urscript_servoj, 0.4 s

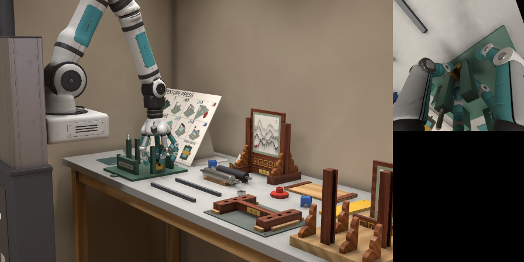R joints -1 20 140 -11 20 -82, 393 -11 61, 0 -7 -100, -5 100 -7, 40, tips 0 -28 147, 55 -18 147, 17 23 147, -17 23 146, -55 -18 147. Torso joints 693. Base. Camera -562 -1677 494, 55 82 -17, 83 -56 0
servoj([-0.0137, 0.3415, 2.4499, -0.1927, 0.3531, -1.4262])
rq_move(191)
set_thumb([0.000, -0.028, 0.147])
set_index([0.055, -0.018, 0.147])
set_middle([0.017, 0.023, 0.147])
set_ring([-0.017, 0.023, 0.146])
set_little([-0.055, -0.018, 0.147])
set_torso([0.693])
set_base([0.000, 0.000, 0.0000])

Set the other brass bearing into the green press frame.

servoj([-0.0123, 0.1327, 2.4519, -0.1272, 0.5593, -1.4656])
set_thumb([0.000, -0.027, 0.147])
set_index([0.038, -0.012, 0.147])
set_ring([-0.016, 0.022, 0.146])
set_little([-0.038, -0.012, 0.147])
